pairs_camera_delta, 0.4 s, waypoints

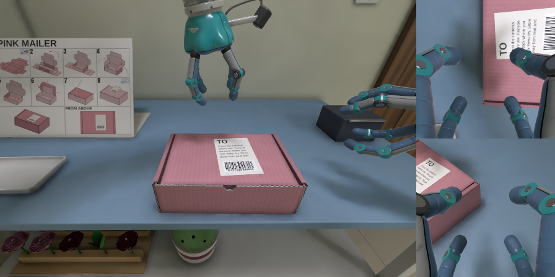R 257 -29 307, -63 3 78, 72 40 57, 66, tips 0 -40 123, 39 0 123, 0 39 123, -39 0 123. L 17 -95 345, 17 78 60, 69 34 -64, 66, tips 0 40 123, 40 0 124, 0 -39 123, -39 0 124. Base. Head 0 32. Camera 288, 0 -85 -53

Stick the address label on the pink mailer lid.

R: position x=+0 y=+1 z=-2 grip=-1 thumb thumb_x=+0 thumb_y=+1 thumb_z=+0 index index_x=+0 index_y=+0 index_z=+0 middle middle_x=+0 middle_y=+0 middle_z=+0 ring ring_x=+1 ring_y=+0 ring_z=+0 | L: position x=+1 y=-1 z=+0 rotation rx=-0.1 ry=-0.2 rz=+0.4 grip=+1 thumb thumb_x=+0 thumb_y=+0 thumb_z=+0 index index_x=+0 index_y=+0 index_z=+0 middle middle_x=+0 middle_y=+0 middle_z=+0 ring ring_x=+0 ring_y=+0 ring_z=+0 | base forward=+0 left=+0 turn_left=+0.0
